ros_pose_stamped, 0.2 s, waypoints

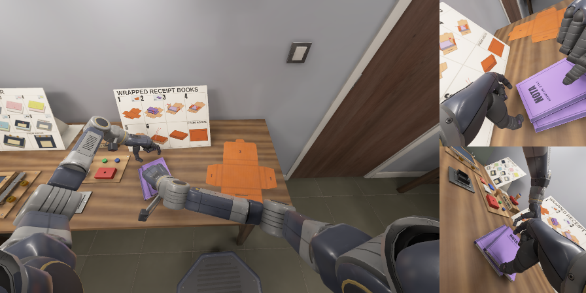R 434 235 62, 33 20 -92, 63 68 37, 53, tips 15 0 125, 15 93 125, 6 43 74, -10 40 66, -21 38 60. L 578 293 41, -15 -8 -98, -46 89 0, 45, tips 14 -6 121, 15 -88 122, 6 -44 75, -10 -40 66, -21 -40 59. Base. Head -4 50. Camera 111 -3 651, 64 -5 -77, -7 -100 0
right_pose: {position: {x: 0.4345, y: 0.2352, z: 0.0619}, orientation: {x: 0.365, y: 0.910, z: 0.157, w: 0.116}}
right_gripper: {position: 0.0530}
right_thumb: {thumb_x: 0.0151, thumb_y: 0.0002, thumb_z: 0.1246}
right_index: {index_x: 0.0148, index_y: 0.0930, index_z: 0.1254}
right_middle: {middle_x: 0.0060, middle_y: 0.0435, middle_z: 0.0742}
right_ring: {ring_x: -0.0099, ring_y: 0.0400, ring_z: 0.0665}
right_little: {little_x: -0.0214, little_y: 0.0385, little_z: 0.0601}
left_pose: {position: {x: 0.5783, y: 0.2925, z: 0.0415}, orientation: {x: 0.234, y: -0.968, z: 0.021, w: 0.084}}
left_gripper: {position: 0.0449}
left_thumb: {thumb_x: 0.0136, thumb_y: -0.0059, thumb_z: 0.1210}
left_index: {index_x: 0.0152, index_y: -0.0879, index_z: 0.1220}
left_middle: {middle_x: 0.0061, middle_y: -0.0436, middle_z: 0.0745}
left_ring: {ring_x: -0.0099, ring_y: -0.0403, ring_z: 0.0659}
left_little: {little_x: -0.0212, little_y: -0.0395, little_z: 0.0593}
base: {forward: 0.0000, left: 0.0000, turn_left: 0.000}
head: {pan: -0.071, tilt: 0.872}

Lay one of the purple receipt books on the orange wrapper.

right_pose: {position: {x: 0.4348, y: 0.2352, z: 0.0590}, orientation: {x: 0.365, y: 0.910, z: 0.157, w: 0.116}}
right_thumb: {thumb_x: 0.0147, thumb_y: 0.0010, thumb_z: 0.1247}
right_index: {index_x: 0.0147, index_y: 0.0932, index_z: 0.1247}
right_middle: {middle_x: 0.0058, middle_y: 0.0438, middle_z: 0.0741}
right_ring: {ring_x: -0.0099, ring_y: 0.0401, ring_z: 0.0663}
right_little: {little_x: -0.0211, little_y: 0.0386, little_z: 0.0603}
left_pose: {position: {x: 0.5788, y: 0.2925, z: 0.0384}, orientation: {x: 0.234, y: -0.968, z: 0.021, w: 0.084}}
left_gripper: {position: 0.0452}
left_thumb: {thumb_x: 0.0134, thumb_y: -0.0058, thumb_z: 0.1210}
left_index: {index_x: 0.0152, index_y: -0.0876, index_z: 0.1222}
left_middle: {middle_x: 0.0061, middle_y: -0.0441, middle_z: 0.0743}
left_ring: {ring_x: -0.0099, ring_y: -0.0405, ring_z: 0.0658}
left_little: {little_x: -0.0210, little_y: -0.0395, little_z: 0.0592}
